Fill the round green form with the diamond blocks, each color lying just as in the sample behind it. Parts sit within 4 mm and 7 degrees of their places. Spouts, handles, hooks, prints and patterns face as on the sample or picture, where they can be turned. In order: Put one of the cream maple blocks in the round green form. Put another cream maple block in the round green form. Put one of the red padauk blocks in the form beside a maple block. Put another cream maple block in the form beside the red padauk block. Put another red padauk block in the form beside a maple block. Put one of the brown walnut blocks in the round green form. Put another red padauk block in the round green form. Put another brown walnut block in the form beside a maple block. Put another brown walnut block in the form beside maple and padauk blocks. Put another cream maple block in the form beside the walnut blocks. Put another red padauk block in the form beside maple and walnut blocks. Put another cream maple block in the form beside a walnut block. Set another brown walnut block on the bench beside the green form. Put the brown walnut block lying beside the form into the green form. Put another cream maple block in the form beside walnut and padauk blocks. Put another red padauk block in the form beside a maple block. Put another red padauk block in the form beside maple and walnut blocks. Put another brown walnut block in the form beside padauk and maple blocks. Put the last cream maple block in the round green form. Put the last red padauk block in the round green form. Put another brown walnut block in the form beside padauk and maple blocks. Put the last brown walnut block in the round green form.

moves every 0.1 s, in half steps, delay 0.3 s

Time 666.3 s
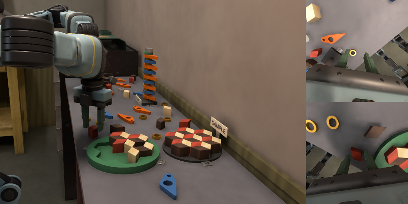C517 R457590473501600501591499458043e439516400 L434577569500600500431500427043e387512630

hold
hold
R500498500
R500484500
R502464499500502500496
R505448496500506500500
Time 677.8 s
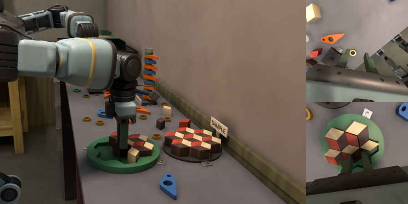C517 R483586439501600501529500404026e427520386 L434577569500600500431500427043e387511630

R493472503500496500500 L466466489
R481470505500490500493 L453454484
R471476508500482500507 L445448480
R465486510500476500500 L444448481
R462492513500470500500e488494492 L444448481e477464503
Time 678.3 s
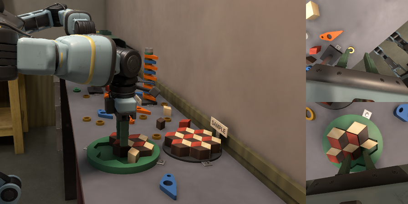C517 R483583439501600501530500405036e427519385 L430574568501600500431500427043e386510631

R462496513500468500500 L445448480
R460496514500470500500 L445448480
R460498514498470501500 L444448481
R462498513498470501500 L452456485
R462498513500470500500e490512490 L466468489
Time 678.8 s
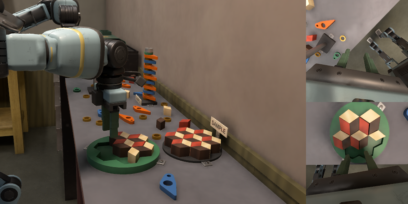C517 R473579442501600501552500414043e423518382 L414559563501600500431501427043e380501632

R460496514501468502500e491512492 L481480492
R459498513501468502500 L492492496
R462496513500470500500
R462498513500470500500
R464498513500474500500
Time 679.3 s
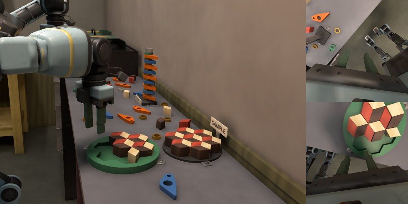C517 R462578446501600500574500433043e421521380 L403549559501600501431501427043e376495632

R471498508500482500500
R481498505500490500500
hold
hold
hold
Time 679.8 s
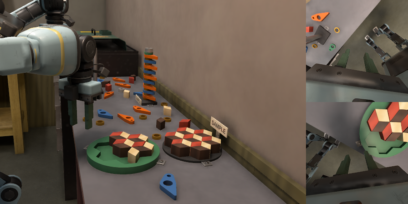C517 R453578449501600500588499453043e419522379 L403549559500600501431501427043e376495632

B501501501
B503504504
B505509508
B508513512
B511518516
B513522519
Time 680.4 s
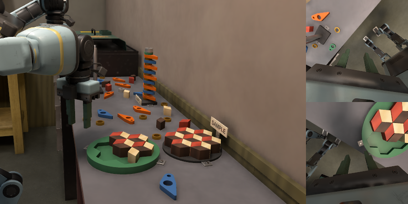C517 R452578450501600501589499455043e420522380 L403549560500600501431501427043e376495633

B515526523
B517529526
B519531528
B520534530
B521536532
